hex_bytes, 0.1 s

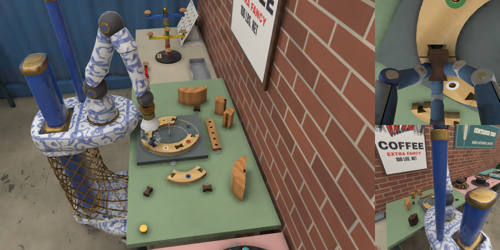R -183 988 989, 5 100 -5, 97 -4 26, 13, tips 0 -15 146, 14 8 146, -12 6 146. Base. Camera 1068, -1 67 74, 100 2 0

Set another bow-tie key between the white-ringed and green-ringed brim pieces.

7FB80280D8388827E6FF9800800800800800800800800800800800800
